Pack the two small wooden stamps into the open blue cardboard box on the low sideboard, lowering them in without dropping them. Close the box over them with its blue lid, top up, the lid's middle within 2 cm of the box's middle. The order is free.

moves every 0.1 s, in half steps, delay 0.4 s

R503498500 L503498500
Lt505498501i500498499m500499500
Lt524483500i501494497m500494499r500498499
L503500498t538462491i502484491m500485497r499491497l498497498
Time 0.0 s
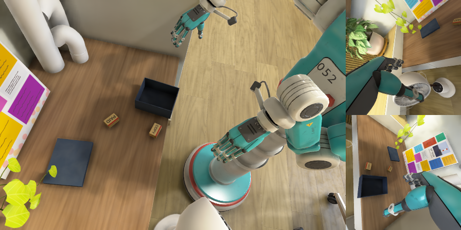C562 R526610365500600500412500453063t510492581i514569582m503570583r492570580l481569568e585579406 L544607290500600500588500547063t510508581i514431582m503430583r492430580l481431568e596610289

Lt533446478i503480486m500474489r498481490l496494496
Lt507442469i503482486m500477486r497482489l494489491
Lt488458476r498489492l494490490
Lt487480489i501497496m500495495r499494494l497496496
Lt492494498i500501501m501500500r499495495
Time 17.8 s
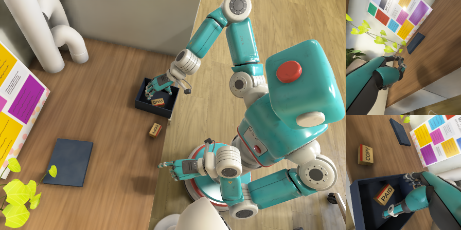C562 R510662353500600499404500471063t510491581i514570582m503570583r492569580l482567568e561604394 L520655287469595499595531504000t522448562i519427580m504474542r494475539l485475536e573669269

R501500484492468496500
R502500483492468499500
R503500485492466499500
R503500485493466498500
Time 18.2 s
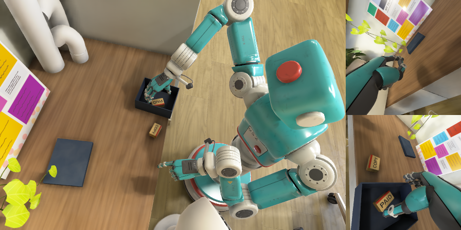C562 R510660350503600493413499451063t510492581i514570582m503570583r492570580l482568568e562602393 L520655287469595499595531504000t522448562i519427580m504474542r494475539l485475536e573669269

R502500483493466498500
R501502479493468498500
R501504469497470502500
R502508456505472506500
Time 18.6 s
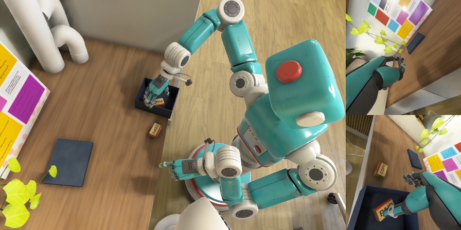C562 R510660347507599488427497432063t510492581i514570582m503570583r492570580l482568568e559610397 L520655287469595499595531504000t522448562i519427580m504474542r494475539l485475536e573669269

R502512440511474512500
R502514433514480515500
R502512443514486515500
R500508457511492512500
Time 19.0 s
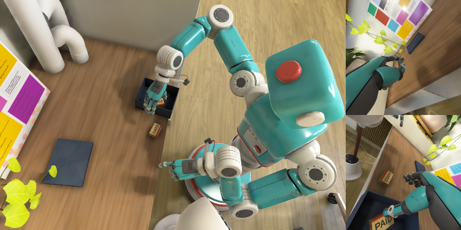C562 R510661341510599487445495417063t510492581i514570582m503570583r492570580l482568568e554619398 L520655287469595499595531504000t522448562i519427580m504474542r494475539l485475536e573669269

R502502473506494508500
R503500488502496503500
hold
hold
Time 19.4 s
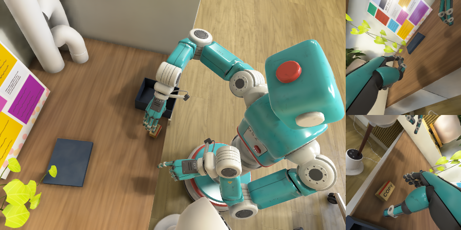C562 R509664329502600498457499410063t510492581i514570582m503570583r492570580l482568568e542638392 L520655287469595499595531504000t522448562i519427580m504474542r494475539l485475536e573669269

hold
hold
hold
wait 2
R503508500492500503500
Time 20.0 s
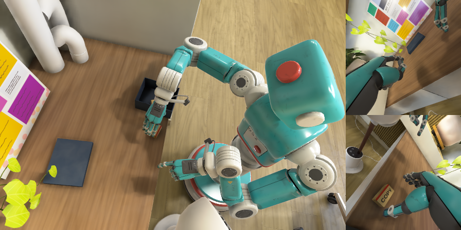C562 R509665326500600500459500409063t510492581i514570582m503570583r492570580l482568568e539643388 L520655287469595499595531504000t522448562i519427580m504474542r494475539l485475536e573669269

R504518502486498505500
R504526505483496508500
R504532505482496509500
R504536505486498508500
R504538502491500504500
R504534502
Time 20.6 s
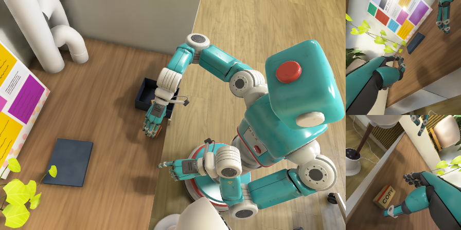C562 R509667326498600493460493409063t510492581i514570582m503570583r492570580l482568568e541642391 L520655287469595499595531504000t522448562i519427580m504474542r494475539l485475536e573669269

R503526500498500501500
R503514500
hold
hold
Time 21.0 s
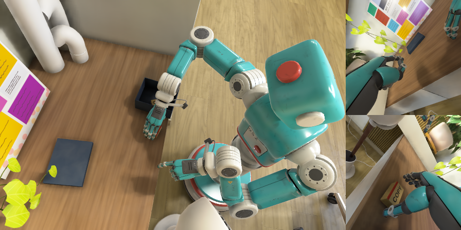C562 R509675327493599484461483409063t510492581i514570582m503570583r492570580l482568568e545637394 L520655287469595499595531504000t522448562i519427580m504474542r494475539l485475536e573669269

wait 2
Rt500502501i500498501m500498500r500497500l500498501
Rt500509501i500492501m500495500r500495500l500496502
Rt500508501
Rm500495500r500496500
Rt500504500i500496500m500495500r500495500l500499501
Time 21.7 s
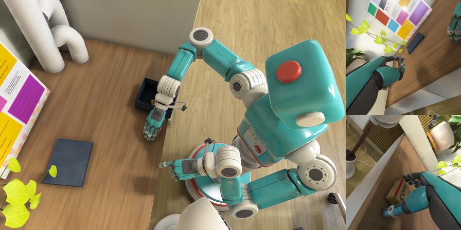C562 R509678327493598484461483409063t510492581i514570582m503570583r492570580l482568568e545638394 L520655287469595499595531504000t522448562i519427580m504474542r494475539l485475536e573669269

Rt500504500i500495500m500495500r500495500l500499501
Rt500505500i500495500m500495500r500495500l500498501
Rt500504500i500495500m500495500r500495500l500496502
Rt500499500i500500499m500495500r500495500
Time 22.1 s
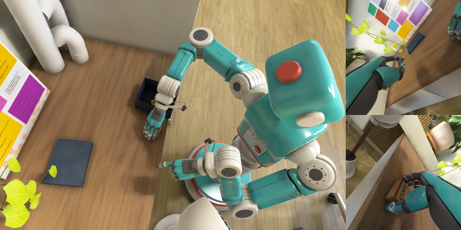C562 R509678327493598484461483409053t510500582i514562583m503565583r492565580l482564570e545638394 L520655287469595499595531504000t522448562i519427580m504474542r494475539l485475536e573669269

Rt500499500i500501500m500495500r500495500l500496501
Ri500501500m500498500r500495500l500495501
Rt500509500i500495500l500493500
Rt501519499i500490500m500498500r500499500
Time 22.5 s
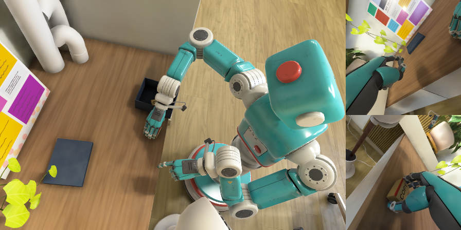C562 R509678327493598484461483409044t510504582i514557583m503558583r492559580l481562571e545638394 L520655287469595499595531504000t522448562i519427580m504474542r494475539l485475536e573669269

Rt501525496i500487499m500495499r500497499
Rm500494499
Ri499487498m500492498r501496499l500499500
Ri499486498m500491498r501496500
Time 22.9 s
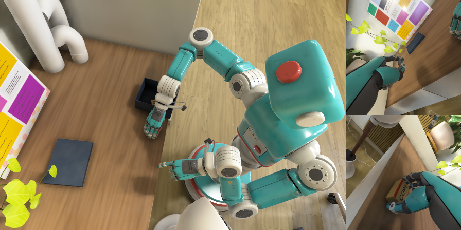C562 R509678327493598484461483409044t510502582i514557583m503556583r492554580l482555572e545638394 L520655287469595499595531504000t522448562i519427580m504474542r494475539l485475536e573669269

Rt501517498i499488499m500492499r501498500
Rt501515498i499490499m500494499
hold
hold
R504474499t500516498
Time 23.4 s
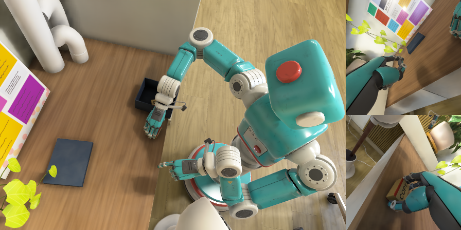C562 R509678327493598484461483409041t510505582i514556583m503556583r491552580l481552572e545638394 L520655287469595499595531504000t522448562i519427580m504474542r494475539l485475536e573669269

R504448502
R504426505500502500500
R503420508500506500500
R503436518500512500500
R502460529500520500500
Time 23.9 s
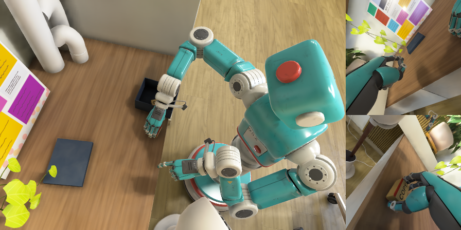C562 R509674327493598484461482409041t510505582i514556583m503556583r491551580l481552572e545638394 L520655287469595499595531504000t522448562i519427580m504474542r494475539l485475536e573669269

R501480537500528500500
R502492542500532503500
R501498544501534502500
R501500544500534500500
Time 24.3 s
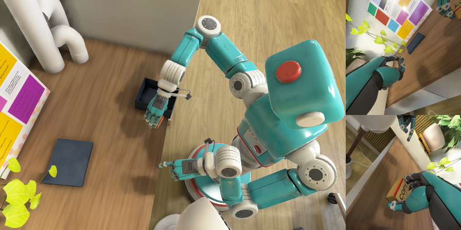C562 R509661329492599485456483412041t510505582i514556583m503556583r491551580l481552572e547628395 L520655287469595499595531504000t522448562i519427580m504474542r494475539l485475536e573669269

R501500544500534500500
R503498543500534500500
R503498543500534500500
R500500543500534500500
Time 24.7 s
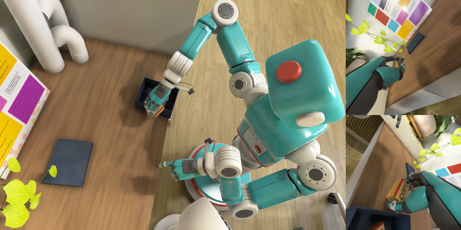C562 R508659338488598487436483425041t510505582i514555583m503556583r491551580l481552572e555612396 L520655287469595499595531504000t522448562i519427580m504474542r494475539l485475536e573669269

R500500543500534500500
R500498543500534500500
R500498543500534500500
R500498540500532500500
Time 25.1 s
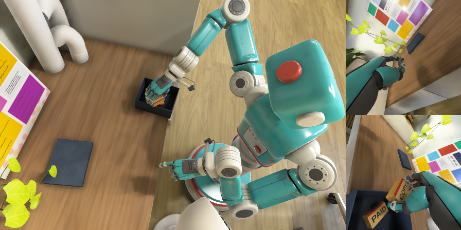C562 R508659348486598490420482443041t510505582i514555583m503556583r491551580l481552572e562607396 L520655287469595499595531504000t522448562i519427580m504474542r494475539l485475536e573669269

R501498532500526500500
R503498523501518502500
R503500513501510502500
R502500506500504500500
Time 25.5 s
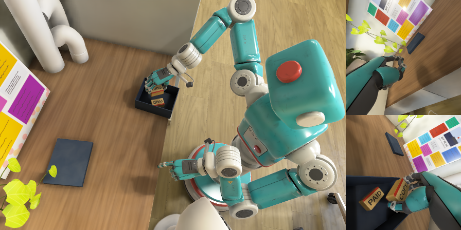C562 R507659357484598493408482465041t510505582i514555583m503556583r491551580l481552572e568608398 L520655287469595499595531504000t522448562i519427580m504474542r494475539l485475536e573669269

hold
R503498500
hold
hold
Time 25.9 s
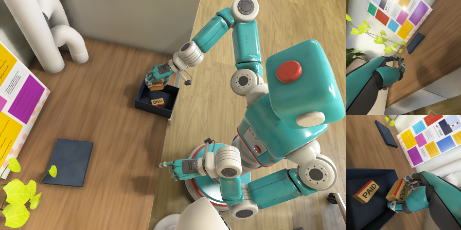C562 R507659361483598496405482476041t510505582i514555583m503556583r491551580l481552572e570609399 L520655287469595499595531504000t522448562i519427580m504474542r494475539l485475536e573669269

R502514499
R504534499
R504552499
R504560499
R504558499
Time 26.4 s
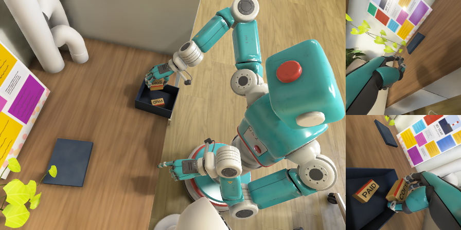C562 R507660362483598496404482476041t510505582i514555583m503556583r491551580l481552572e570608398 L520655287469595499595531504000t522448562i519427580m504474542r494475539l485475536e573669269

R504546499
R503530500
R503518500
R502508499
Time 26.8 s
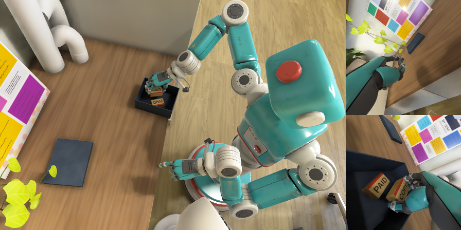C562 R508671361483598495405482476041t510505582i514555583m503556583r491551580l481552572e567615401 L520655287469595499595531504000t522448562i519427580m504474542r494475539l485475536e573669269

hold
hold
R503498500t500512499i500493499m499495499r501500501
R503492500t500504500i500498500m500498500r500500501
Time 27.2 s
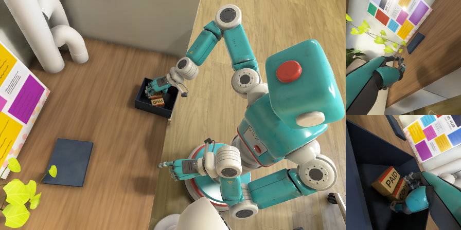C562 R508677361483598495405482476041t510505582i514555583m503556583r491551580l481552572e564620402 L520655287469595499595531504000t522448562i519427580m504474542r494475539l485475536e573669269

R503472500t500499500i500501500m500501500r500501500l500501500
R502452499t500497500i500503500m500503500r500503499l500504500
R498432494501500502500t500495500i500505500m500505500r500506499l500506500
R491420484502498506500t500488499i500512500m500513500r500517500l500514496
R475436467504492515500t500491499i500509500
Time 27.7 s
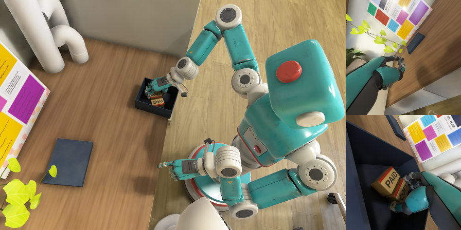C562 R508676361483598496405482476042t510504582i514556583m503556583r491552581l481552572e564620402 L520655287469595499595531504000t522448562i519427580m504474542r494475539l485475536e573669269

R458462452505488524500i500507499
R447482440506486528500
R441492432509484531500
R439496430509482531500
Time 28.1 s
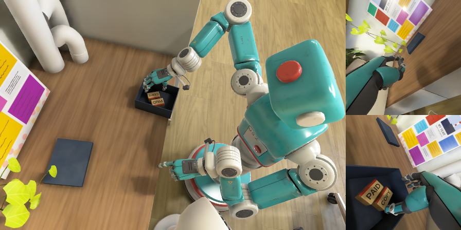C562 R506662359480598497405480475061t510494582i514566583m503566583r491564581l481562570e567613400 L520655287469595499595531504000t522448562i519427580m504474542r494475539l485475536e573669269

R441498432510482530500
R447502437514480525500
R454504442517478519500
R458506449521476514500
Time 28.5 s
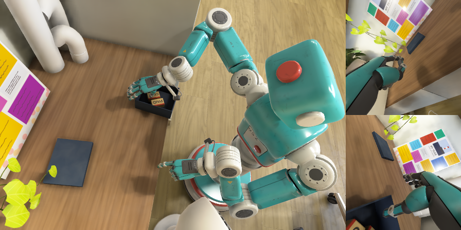C562 R493659346461592499415463463063t510492581i514570582m503570583r491569580l481567568e554622399 L520655287469595499595531504000t522448562i519427580m504474542r494475539l485475536e573669269

R462510451523476510500
R464512452524474509500
R465512454526474508500
R465510454526474508500
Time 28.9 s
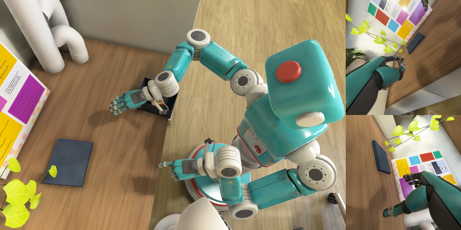C562 R481659334446584501428455446063t510492581i514570582m503570583r491569580l481567568e541638391 L520655287469595499595531504000t522448562i519427580m504474542r494475539l485475536e573669269

R465510454524474509500e469506446
R465510454524474509500e470500445
R465512454525474506500e471496442
R465512454525474506500
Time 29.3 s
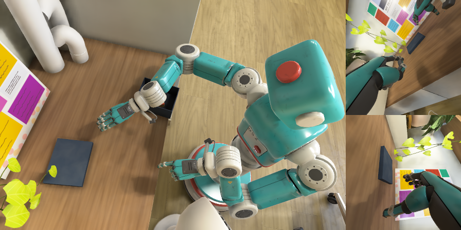C562 R472662324441581506443463427063t510492581i514570582m503570583r491569580l481567568e533645381 L520655287469595499595531504000t522448562i519427580m504474542r494475539l485475536e573669269

R465510454524474509500
R466510455524474509500
R467510457524476509500
R473508465520480507500
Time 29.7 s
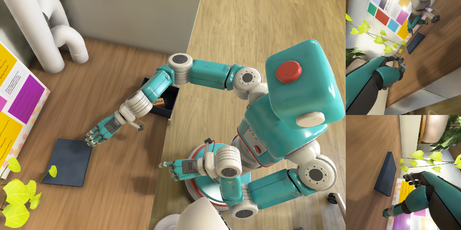C562 R464665314436576508460476412063t510492581i514570582m503570583r491569580l481567568e527646370 L520655287469595499595531504000t522448562i519427580m504474542r494475539l485475536e573669269

R483504475514486505500
R493502488508492504500
R501500494504496502500
R503498498
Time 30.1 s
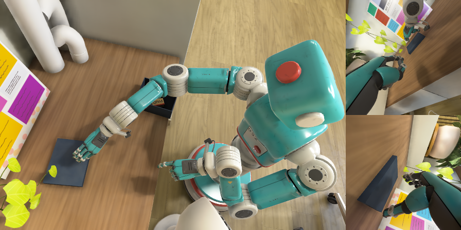C562 R456667305430571509478490403063t510492581i514570582m503570583r491569580l481567568e523643357 L520655287469595499595531504000t522448562i519427580m504474542r494475539l485475536e573669269

hold
hold
hold
hold
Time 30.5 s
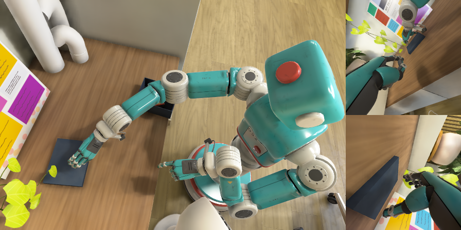C562 R453668302428569508483495401063t510492581i514570582m503570583r491569580l481567568e522642349 L520655287469595499595531504000t522448562i519427580m504474542r494475539l485475536e573669269

hold
R510498503
hold
R508498501
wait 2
R506508501
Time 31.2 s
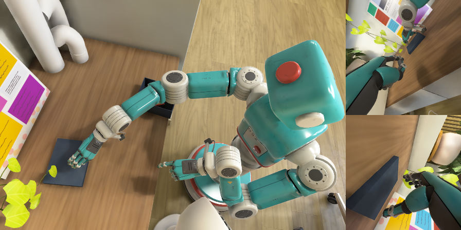C562 R453668302428569508483495402063t510492581i514570582m503570583r491569580l481567568e522642349 L520655287469595499595531504000t522448562i519427580m504474542r494475539l485475536e573669269

R506520501
R507528500
R508530501
R507524502
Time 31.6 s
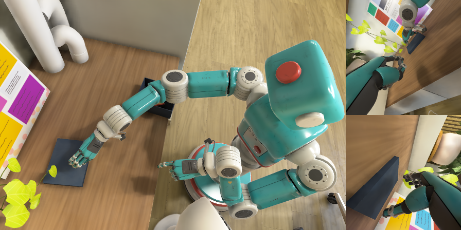C562 R453668302428569509483495402063t510492581i514570582m503570583r491569580l481567568e522642350 L520655287469595499595531504000t522448562i519427580m504474542r494475539l485475536e573669269

R506518501
R507512500
R510508500500498500500
R514504502500494500500
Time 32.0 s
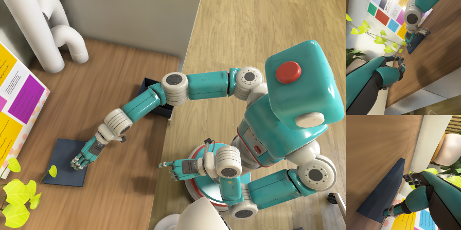C562 R454673302428569509483495402063t510492581i514570582m503570583r491569580l481567568e523645349 L520655287469595499595531504000t522448562i519427580m504474542r494475539l485475536e573669269

R522502503502488499500t504501501
R534502505500480497500t505501501i502499501
R539500505499476496500t506501501
R540500507501474494500t507501501
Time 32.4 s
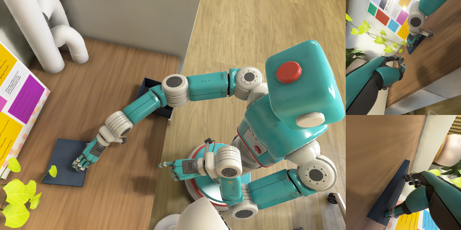C562 R454676302428569508484495401063t507492581i513570582m503570583r491569580l481567568e523646349 L520655287469595499595531504000t522448562i519427580m504474542r494475539l485475536e573669269

R539500508502474493500t508501501i503498501
R533500507501478494500t508501501
R525502506500484497500t509501501i504498501
R518502504500490497500i504498501
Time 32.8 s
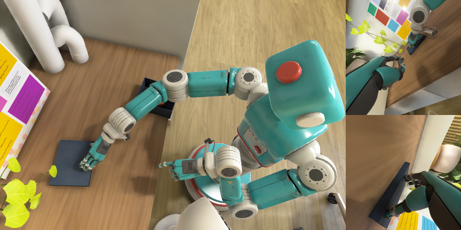C562 R459677303429570499496495400063t506492581i512570582m503570583r491569580l481567568e524647355 L520655287469595499595531504000t522448562i519427580m504474542r494475539l485475536e573669269

Rt509501501
R506502501502498499500t510501501i504497501
R506504501
hold
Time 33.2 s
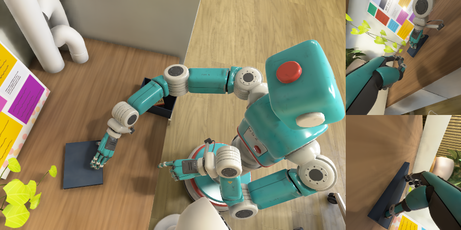C562 R465676304432573489511495401063t507492581i513570582m503570583r491569580l481567568e525648360 L520655287469595499595531504000t522448562i519427580m504474542r494475539l485475536e573669269

Rt509502501
hold
Rt510503501
hold
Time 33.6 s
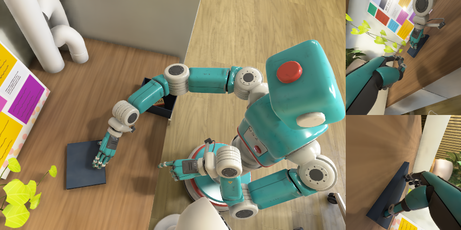C562 R465676304433573488513495401063t509491581i514570582m503570583r491569580l481567568e525647360 L520655287469595499595531504000t522448562i519427580m504474542r494475539l485475536e573669269

Ri503496501
hold
hold
Rt510504501
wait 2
R511506504500494497500t511505501i503495501
R519506508501486494500i503494502
R527506512502480493500i503493502
R533506513503474490500i503493502
R535506516504472489500i503493502
